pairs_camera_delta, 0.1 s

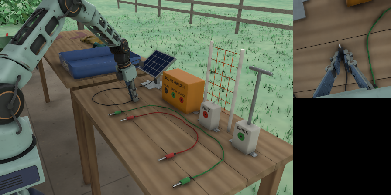R -64 -1 1223, 21 81 55, 55 36 -75, 14. Base. Camera 1415, 0 -90 -44

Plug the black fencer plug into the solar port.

position x=+3 y=-10 z=-6 rotation rx=+0.0 ry=+0.0 rz=-0.1 grip=-13 | base forward=+0 left=+0 turn_left=+0.0
